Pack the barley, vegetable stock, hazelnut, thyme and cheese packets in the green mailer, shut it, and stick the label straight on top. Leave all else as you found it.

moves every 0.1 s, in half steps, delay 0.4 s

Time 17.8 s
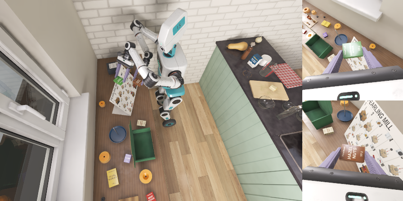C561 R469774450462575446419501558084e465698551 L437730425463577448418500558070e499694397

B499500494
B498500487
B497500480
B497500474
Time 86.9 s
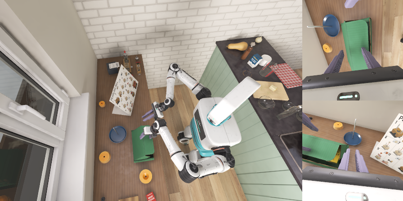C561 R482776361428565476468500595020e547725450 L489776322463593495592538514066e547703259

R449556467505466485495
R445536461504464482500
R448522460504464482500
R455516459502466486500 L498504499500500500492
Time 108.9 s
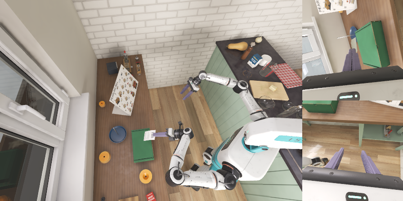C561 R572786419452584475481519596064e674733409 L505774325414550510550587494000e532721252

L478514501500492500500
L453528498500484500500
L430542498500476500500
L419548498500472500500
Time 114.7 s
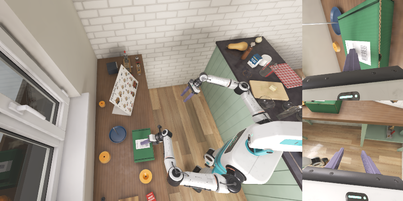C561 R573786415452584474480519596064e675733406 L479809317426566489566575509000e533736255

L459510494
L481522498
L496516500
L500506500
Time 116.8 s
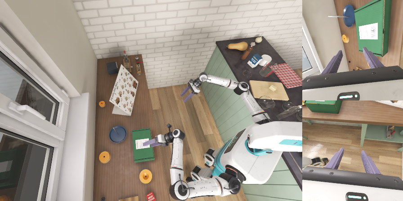C561 R573787415452584473480519596064e675733406 L496772305426567491566575509076e536721238

hold
hold
hold
hold
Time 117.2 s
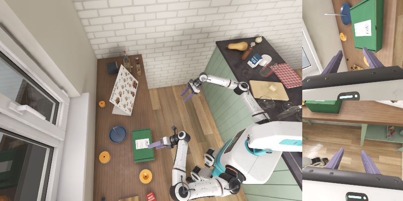C561 R572787415452584473480519596064e675733406 L502773303426566490566575509076e536720236

hold
hold
hold
hold
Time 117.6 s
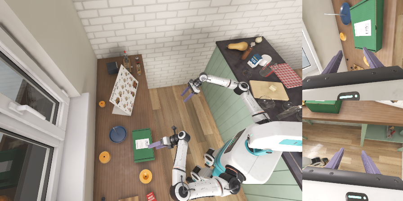C561 R572787415452584473480519596064e675733406 L502773303426567490566575509076e536720237

hold
hold
hold
hold
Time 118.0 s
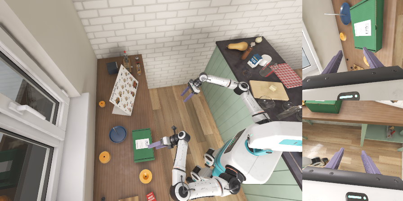C561 R572787415452584473480519596064e675733406 L502773303426567490566575509076e536720237

done
